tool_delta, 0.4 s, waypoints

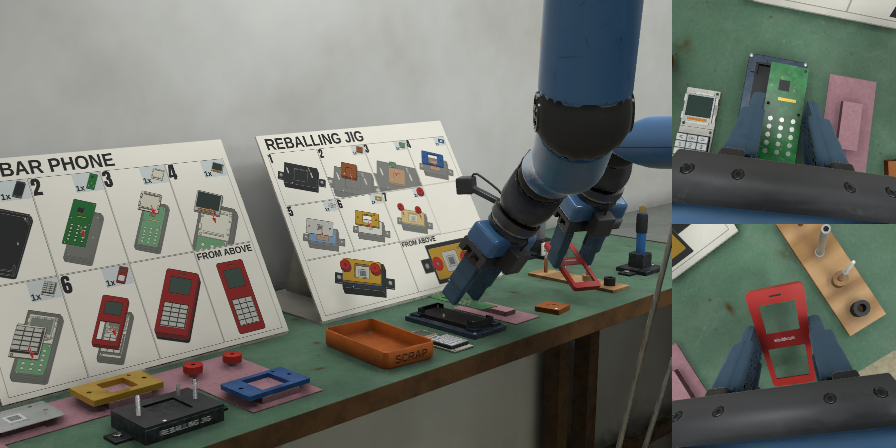R 375 340 1528, -16 87 47, 95 0 32, 47. L 184 356 1373, -43 82 39, 73 6 68, 38. Base. Camera 406, 0 18 98, 100 0 0

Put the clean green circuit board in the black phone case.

R500500500500500500489 L495485507502500501489 B500500500
